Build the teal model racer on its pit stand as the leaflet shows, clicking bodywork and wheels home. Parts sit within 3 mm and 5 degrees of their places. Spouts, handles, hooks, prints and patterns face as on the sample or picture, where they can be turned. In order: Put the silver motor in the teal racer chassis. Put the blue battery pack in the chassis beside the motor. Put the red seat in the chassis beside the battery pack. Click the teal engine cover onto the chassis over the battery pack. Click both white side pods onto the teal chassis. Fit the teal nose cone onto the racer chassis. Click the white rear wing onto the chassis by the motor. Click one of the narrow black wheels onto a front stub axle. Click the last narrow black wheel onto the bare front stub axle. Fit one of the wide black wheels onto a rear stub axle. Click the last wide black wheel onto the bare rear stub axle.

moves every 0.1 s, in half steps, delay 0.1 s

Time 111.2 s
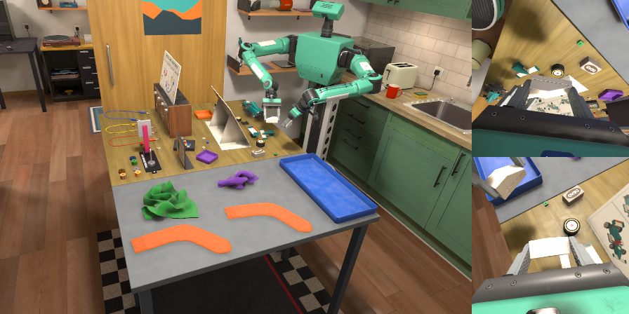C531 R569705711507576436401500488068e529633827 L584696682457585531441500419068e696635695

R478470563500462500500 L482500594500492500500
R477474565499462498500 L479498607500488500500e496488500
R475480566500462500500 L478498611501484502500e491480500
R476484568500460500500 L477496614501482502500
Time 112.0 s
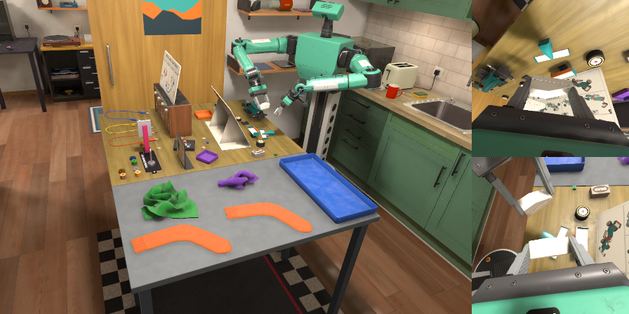C531 R559696738541576450422500437068e516636856 L576697724451585520461499408068e692628695

R474500569500460500500 L479500608502464499500
R473504572501462502500 L479504608501462502500
R474504569501462502500 L479504607501462502500
R474508569500462500500 L480506606500462500500
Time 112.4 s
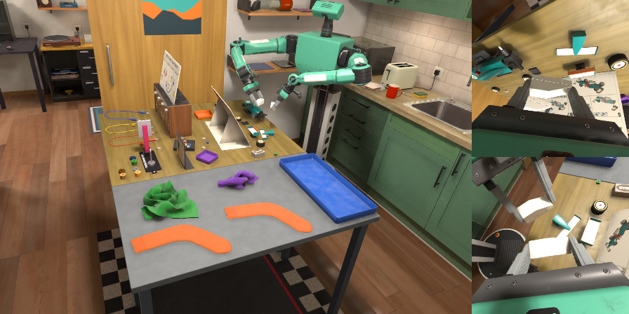C531 R553696753554576464444500417068e515640865 L571697747447585508485500401068e678625698

R474510569500462500500e499512512 L482510605500462500500e395526539
R474514569500462500500e499506516 L483516607501464502500e393528549
R474518569501462502500 L483520607501468502500
R475524566501462502500 L482524605500472500500
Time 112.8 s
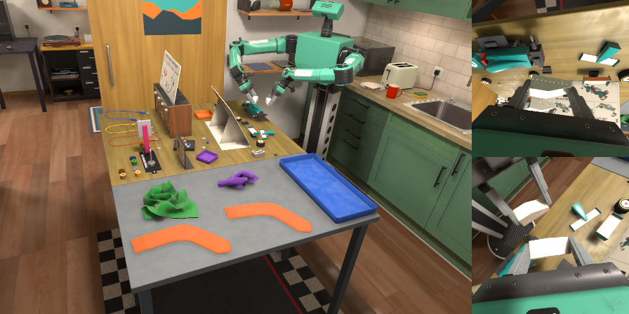C531 R546699770562576482473500404068e514642872 L566700773447584491515500401068e650633709

R476526564500462500500 L484530604500476500500e404544573
R476532564502462499500 L485540602500480500500e412548578
R477536561501462502500 L484548595501484502500e423552582
R482544557501460502500 L482558585501486502500e437554578
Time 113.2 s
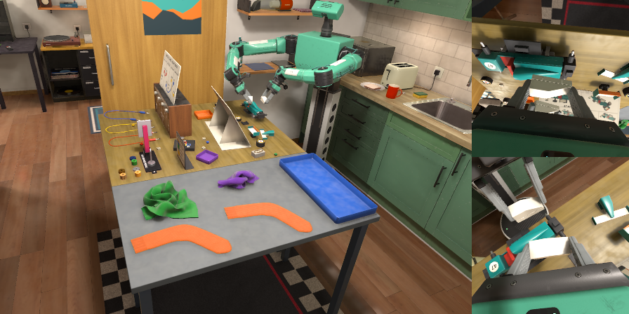C531 R540705784565576500501500400068e514645875 L562708795450585483532500405068e631643726

R485546553501460502500 L478562572500490500500e449550572
R490552546501462502500 L479558545500494500500e469542552
R495554542501464502500 L483546521501496502500e486532531
R504550533500472500500 L494524505
